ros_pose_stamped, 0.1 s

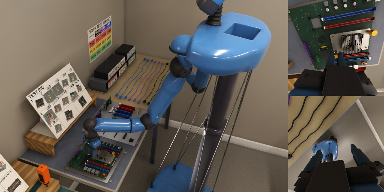R 360 -411 95, 0 0 -100, -29 -96 0, 94. L 393 559 65, 0 0 -100, -99 11 0, 13. Base. Camera -344 1247 1178, 42 -70 -58, -83 -55 5
right_pose: {position: {x: 0.3597, y: -0.4110, z: 0.0955}, orientation: {x: -0.989, y: 0.148, z: -0.001, w: 0.002}}
right_gripper: {position: 0.0940}
left_pose: {position: {x: 0.3935, y: 0.5591, z: 0.0645}, orientation: {x: 0.668, y: -0.744, z: 0.003, w: 0.000}}
left_gripper: {position: 0.0132}
base: {forward: 0.0000, left: 0.0000, turn_left: 0.000}

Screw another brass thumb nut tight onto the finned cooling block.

right_pose: {position: {x: 0.3598, y: -0.4111, z: 0.0954}, orientation: {x: -0.989, y: 0.148, z: -0.001, w: 0.002}}
left_pose: {position: {x: 0.3935, y: 0.5591, z: 0.0643}, orientation: {x: 0.664, y: -0.748, z: 0.003, w: 0.000}}
left_gripper: {position: 0.0231}
base: {forward: 0.0000, left: -0.0001, turn_left: 0.000}
